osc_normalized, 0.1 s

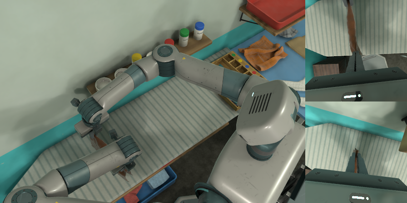R 631 109 168, 20 -6 -98, -19 -98 2, 9. L 441 146 166, 20 -5 -98, -19 -98 2, 2. Base. Camera 69 460 1312, 34 -46 -82, -79 -61 2

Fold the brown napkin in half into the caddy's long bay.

[-0.018, -0.039, 0.005, -0.004, 0.001, 0.028, 0.93, -0.012, -0.057, 0.006, -0.005, 0.001, 0.028, 0.92, 0.000, 0.000, 0.000]
